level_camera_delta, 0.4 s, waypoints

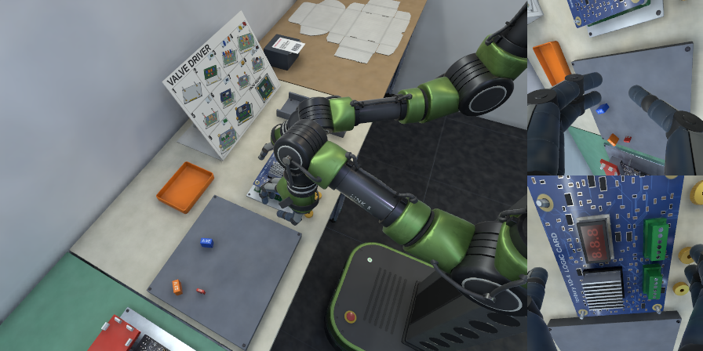R 33 722 549, 1 100 0, 88 0 -47, 126, tips 0 -83 140, 12 83 141, -12 83 141. L -2 644 374, -40 88 28, 57 47 -67, 29, tips 0 24 145, 12 -22 146, -12 -22 146. Base. Camera 766, -4 81 58, 100 5 0

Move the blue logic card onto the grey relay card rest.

R500512498500500500500t500504502i500495502m500496502 L500500500t500500500i500501500m500500500 B500500500
